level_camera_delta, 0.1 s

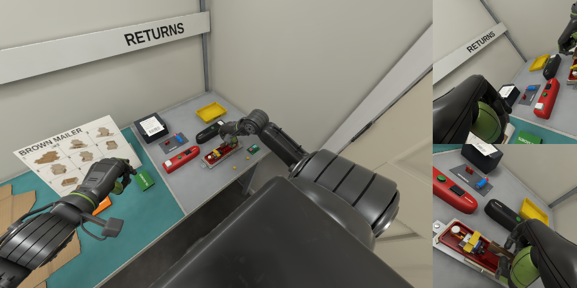R 48 536 430, -1 100 -1, -63 0 78, 6, tips 18 32 107, 18 61 108, 6 44 65, -10 42 58, -22 41 53. L -252 414 215, 6 88 48, -8 48 -87, 0, tips 21 -44 80, 17 -47 124, 6 -44 74, -10 -40 66, -22 -38 60. Base. Head -39 52. Camera 594, 0 78 62, 100 0 0

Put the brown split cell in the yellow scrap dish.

R495476518501505501494t500504498i500496498m500500500r500499500l500500500 L500500500t500500500i500499500m500500500r500500500l500499501 B500500500
